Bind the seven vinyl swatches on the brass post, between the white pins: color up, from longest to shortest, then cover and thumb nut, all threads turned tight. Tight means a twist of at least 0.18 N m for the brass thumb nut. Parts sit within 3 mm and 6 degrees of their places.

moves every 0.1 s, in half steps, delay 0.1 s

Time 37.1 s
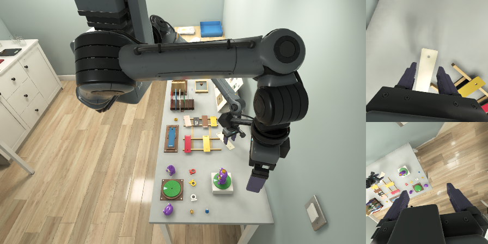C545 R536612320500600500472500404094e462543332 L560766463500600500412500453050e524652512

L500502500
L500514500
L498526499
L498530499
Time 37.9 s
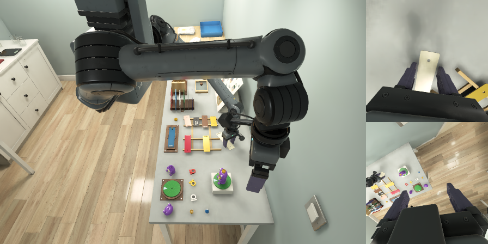C545 R536612320500600500472500404094e462543332 L560773463500600500412500453050e522654506

L500502500
hold
hold
L504500502
L505498502500500500496
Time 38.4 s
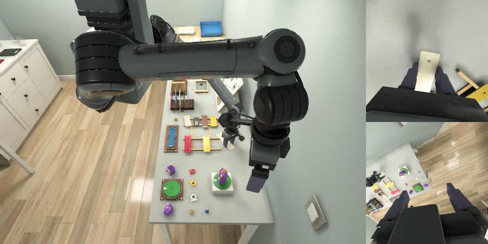C545 R536612320500600500472500404094e462542332 L560773463500600500412500453042e522655505

L504484502
L500466500500498500500
L489450504500490500500
L474442508500480500500
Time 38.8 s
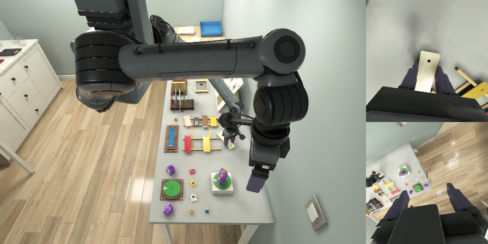C545 R536612319500600500472500404094e462543332 L560768463500600500412500452041e524652512

L443458518500456500500
L413480527500432500500
L391496532499418502500
L384500533499408502500
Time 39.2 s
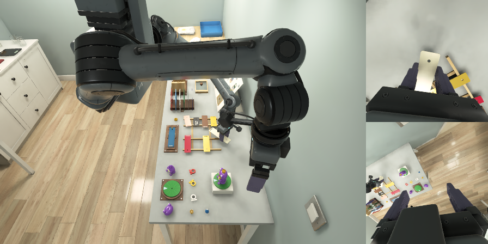C545 R536611320500600500472500404094e462543332 L549760467501600500432501427041e520653525

L381502536500406500500
L381502536500408500500
L381502534500406500500
L384500533500406500500
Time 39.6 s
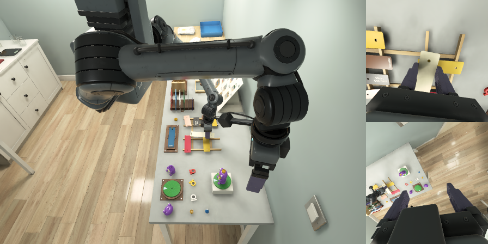C545 R536612320500600500472500404094e462543332 L519760476501600500505500400041e500659545

L383500535500408500500
L383502535500408500500
L383502535500408500500
L384502533498408499500
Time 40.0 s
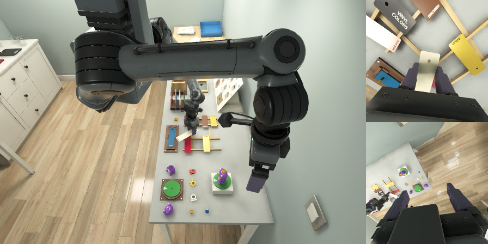C545 R536612320500600500472500404094e462543332 L496760483500600500563500422041e487659554

L388504533498410499500
L396508532500418500500
L423510524500440500500
L452510513498462499500
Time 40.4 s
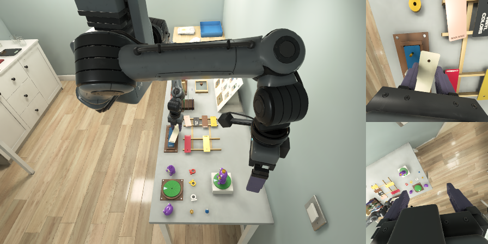C545 R535612320500600500472500404094e462543332 L469762491500600501599500485041e470655565

L480506506498482499500
hold
L503500499500500500500
hold
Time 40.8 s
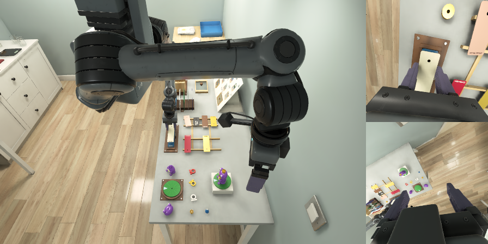C545 R536612320500600500472500404094e462543332 L465763492500600500600500498041e468655566

hold
L500504500500498500500
L500506500
L500506500
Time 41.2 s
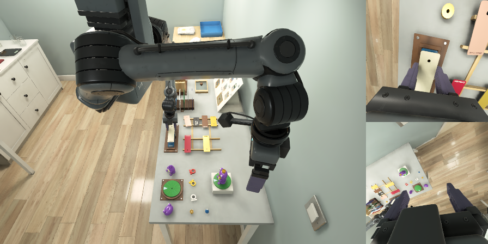C545 R536612320500600500472500404094e462543332 L465763492500600500600500498041e468655565

L500508500
L500510500
L501512498
L501514498
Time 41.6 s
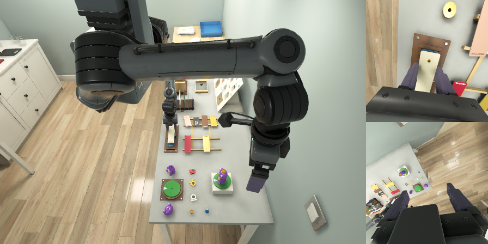C545 R536612320500600500472500404094e462542332 L465765492500600500600500498041e468656564

L500514500
L500514500
L500514500
L500510500
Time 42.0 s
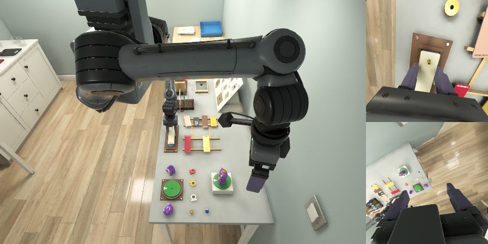C545 R536612320500600500472500404094e462543332 L465769492500600500600500499041e468658563

L500506500
hold
hold
hold
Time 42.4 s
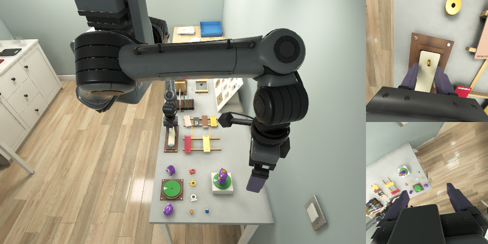C545 R536612320500600500472500404094e462542332 L465770492500600500600500499041e468658563

L500500500500500500510
L500500500500500500509
hold
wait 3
L500492500
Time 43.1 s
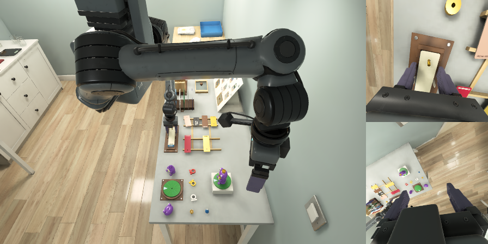C545 R536612320500600500472500404094e462543332 L465770492500600500600500499050e468658563

L500478500
L500466500500504500500
L503458497500510500500
L509464489500528500500
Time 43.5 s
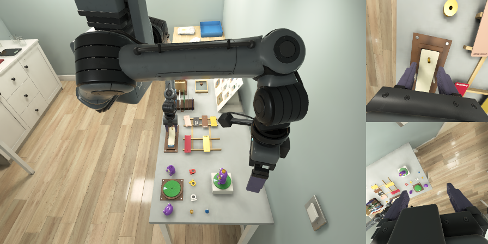C545 R536612320500600500472500404094e462543332 L465765492500600500600500497050e468656564

L518482480500556500500
L522496471500578500500
L526500466502592501500
L529500465502596501500
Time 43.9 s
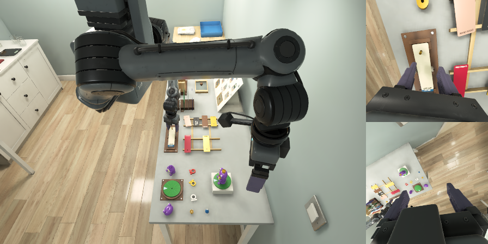C545 R536612320500600500472500404094e462542332 L469760487500600500587500451050e476657561

L530500463500598500500
L529500465500598500500
L530500463500598500500
L530500463501598503500
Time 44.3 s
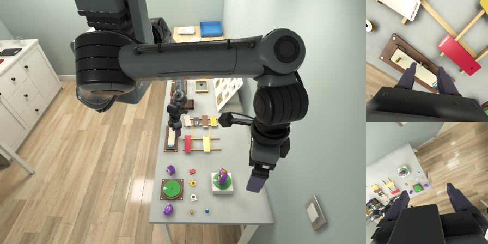C545 R536612320500600500472500404094e462542332 L476760479501600500529500404050e488661553

L529502465502600501500
L530500463500600500500
L529500465500598500500
L529500465502598501500
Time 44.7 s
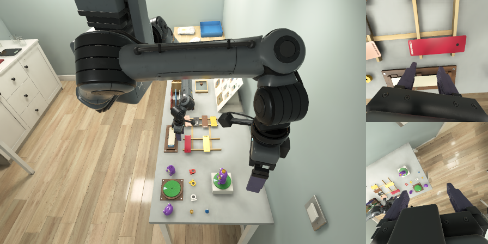C545 R536612320500600500472500404094e462542332 L482760471501600500462500407050e497662544

L527502464502598501500
L528506462499596502500
L528518467499592502500
L523524473500578500500
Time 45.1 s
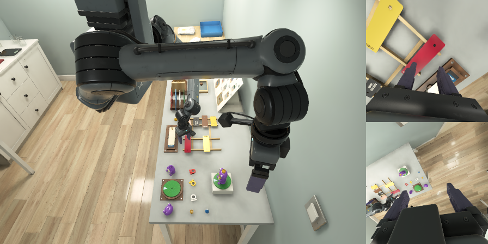C545 R536612320500600500472500404094e462542332 L489762463500600500406500467050e511660529

L515522481500554500500
L507514490502530501500
L503506497
hold
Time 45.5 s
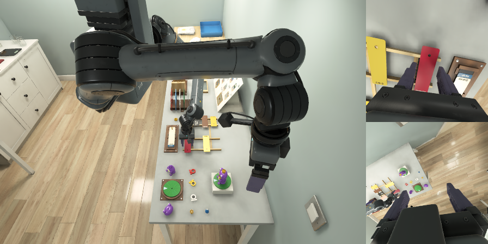C545 R536612320500600500472500404094e462542332 L492766459500600501400500503050e514659523

hold
hold
L499512497498500499500
L501524498
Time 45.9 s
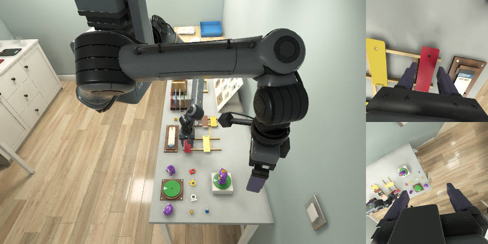C545 R536612320500600500472500404094e462542332 L492766459500600501400500502050e514659523

L500522500
L501512498500500500488
hold
hold
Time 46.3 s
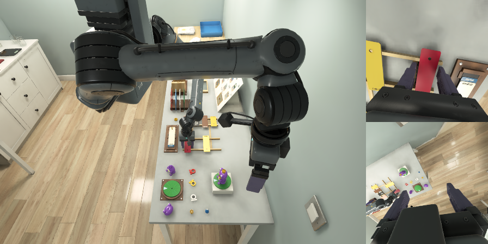C545 R536612320500600500472500404094e462543332 L492770458500600500400500502050e514660522

L499500502
hold
hold
L500498500
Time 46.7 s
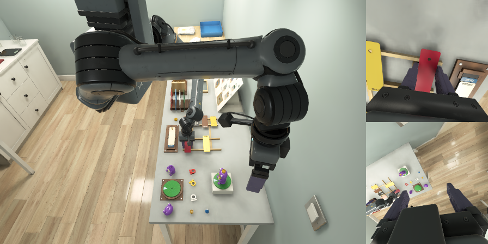C545 R536612320500600500472500404094e462543332 L492770459500600500400500502041e514660522

L500486500500500500496
L499470502500496500500
L494458508500478500500
L489456515500456500500
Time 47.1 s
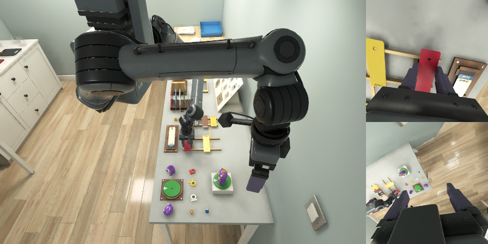C545 R536611319500600500472500404094e462543332 L492765459501600500400501499041e514659523

L478472525500430500500
L472490533500408500500
L467500538500398500500
L468500536500396500500
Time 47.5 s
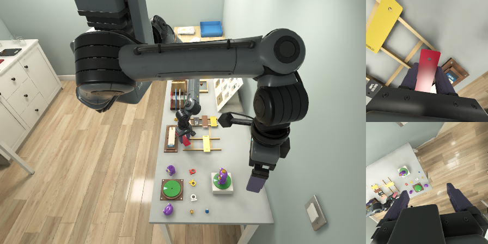C545 R536612320500600500472500404094e462543332 L486760466500600500424500435041e505661537

L468500536500394500500
L470500537500394500500
L470500537500396500500
L468500536501396498500
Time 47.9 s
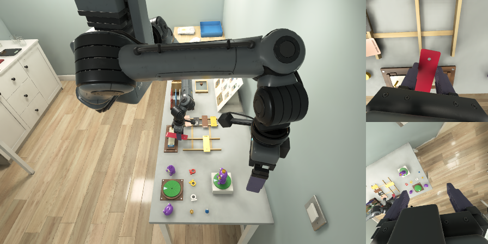C545 R536612320500600500472500404094e462543332 L479760474499600500495500400041e492662548

L467502538501394498500
L467500538498394499500
L470500537498396499500
L468500536500396500500
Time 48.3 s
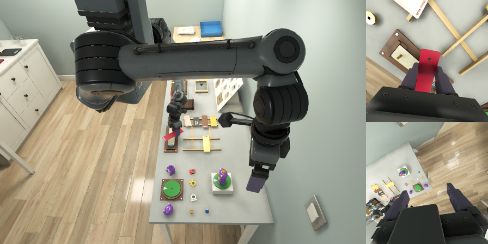C545 R536612320500600500472500404094e462543332 L473760482500600500562500422041e482660556

L469504534500398500500
L472508533501408498500
L480510524501432498500
L487510514498456499500
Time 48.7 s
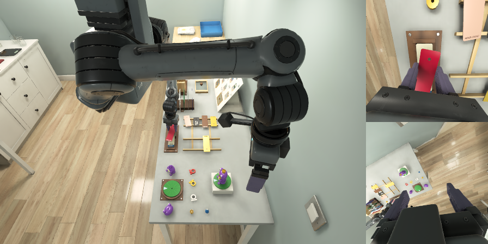C545 R536612320500600500472500404094e462543332 L466762490500600500599500489041e468656564

L495506506500480500500
hold
L501500498500500500500
hold
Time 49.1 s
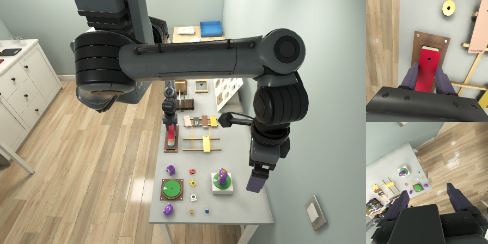C545 R536612320500600500472500404094e462543332 L465763491500600500600500498041e467656565

hold
L500504500
L500506500
L500506500
L500506500
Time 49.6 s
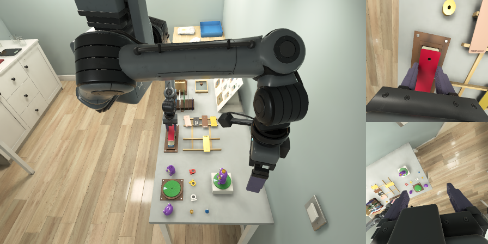C545 R536612320500600500472500404094e462543332 L465764491500600500600500498041e467656564

L500510500
L500512500
L500512500
L499512502
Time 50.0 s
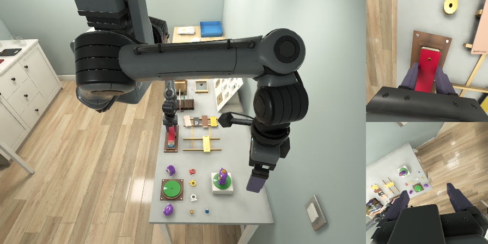C545 R536612320500600500472500404094e462542332 L465766491500600500600500498041e467657563

L499512502
L500512500
L501510498
L501506498
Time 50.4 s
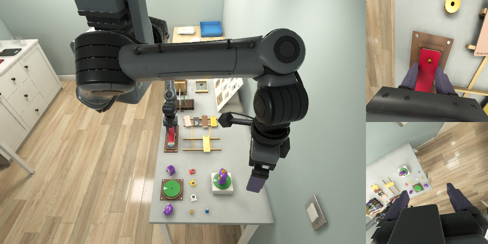C545 R536612320500600500472500404094e462543332 L465769491500600500600500498041e467658562

L500504500
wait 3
L500500500500500500510
L500500500500500500509
hold
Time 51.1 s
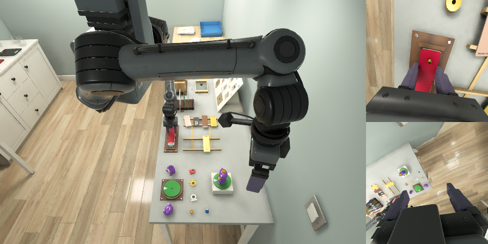C545 R536612320500600500472500404094e462543332 L465769491500600500600500498041e467658562

hold
hold
hold
L500492500
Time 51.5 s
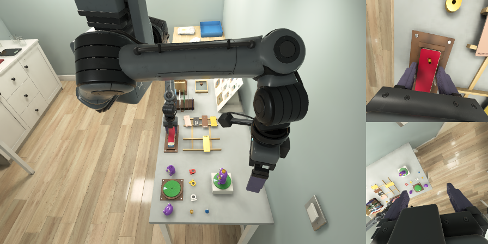C545 R536612320500600500472500404094e462543332 L465769491500600500600500498050e467658562

L500476500e508490510
L503464499500502500500
L508460497500510500500
L518468490500530500500
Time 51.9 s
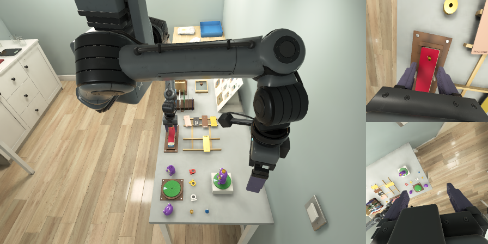C545 R536612320500600500472500404094e462543332 L466764491500600500600500496050e468656565

L536484479500556500500
L551496470500576500500
L560500465500590500500
L561502466502598501500
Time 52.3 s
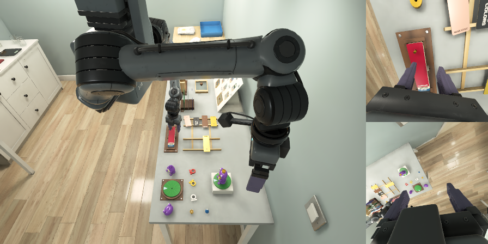C545 R536612320500600500472500404094e462543332 L473760486501600500591499459050e474657562

L564502465502598501500
L563500463499598502500
L562500464499598502500
L564500465500598500500
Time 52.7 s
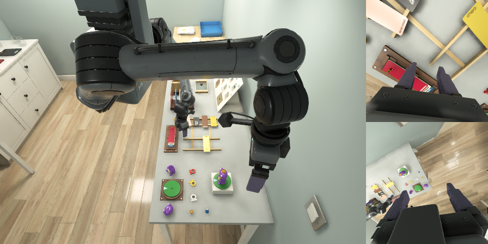C545 R536612320500600500472500404094e462543332 L489760477500600500528500404050e491661550

L562500464500598500500
L562500464502598501500
L562500464502598501500
L563498463500598500500
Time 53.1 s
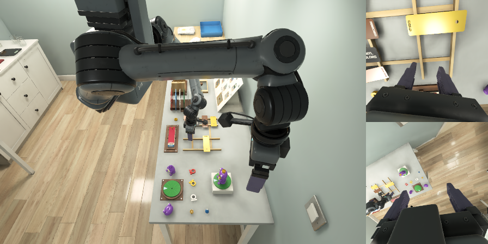C545 R536612320500600500472500404094e462543332 L503761470500600500454500411050e505660539

L562500464500598500500
L562508464500596500500
L560518465500594500500
L550522472500578500500
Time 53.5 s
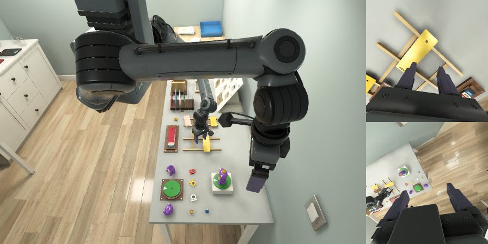C545 R536612320500600500472500404094e462543332 L517762462500600500406500467050e517656527

L535520481500554500500
L518514490500530500500
L506506496
L500502500500502500500
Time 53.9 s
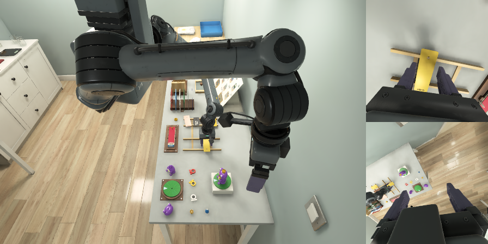C545 R536612320500600500472500404094e462543332 L523765458500600500400500501050e520655521

L500500500
hold
L500508500
L498520499
